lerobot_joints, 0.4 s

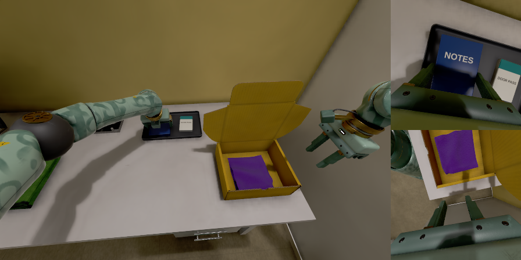R joints 50 86 -44 117 125 -98 -31, 395 -388 153, 0 21 -98, 100 -1 0, 45. L joints 88 9 -105 48 91 -63 67, 693 115 22, 38 1 -93, 2 -100 0, 94. Torso joints 265. Base. Head -5 48. Camera 176 -7 548, 67 -6 -74, -9 -100 0
{"right_j1.pos": 49.7, "right_j2.pos": 85.5, "right_j3.pos": -43.6, "right_j4.pos": 117.1, "right_j5.pos": 125.3, "right_j6.pos": -97.8, "right_j7.pos": -30.6, "right_grip.pos": 41, "left_j1.pos": 88.1, "left_j2.pos": 9.5, "left_j3.pos": -105.0, "left_j4.pos": 48.4, "left_j5.pos": 90.7, "left_j6.pos": -62.6, "left_j7.pos": 67.2, "left_grip.pos": 86, "t1.pos": 264.7, "forward.pos": 0.0, "left.pos": 0.0, "turn_left.pos": 0.0, "pan.pos": -5.0, "tilt.pos": 47.9}

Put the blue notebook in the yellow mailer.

{"right_j1.pos": 49.7, "right_j2.pos": 85.5, "right_j3.pos": -43.6, "right_j4.pos": 117.1, "right_j5.pos": 125.3, "right_j6.pos": -97.8, "right_j7.pos": -30.6, "right_grip.pos": 41, "left_j1.pos": 88.6, "left_j2.pos": 9.9, "left_j3.pos": -105.0, "left_j4.pos": 49.4, "left_j5.pos": 90.8, "left_j6.pos": -63.2, "left_j7.pos": 67.9, "left_grip.pos": 79, "t1.pos": 264.6, "forward.pos": -0.1, "left.pos": -0.1, "turn_left.pos": 0.0, "pan.pos": -5.0, "tilt.pos": 47.9}
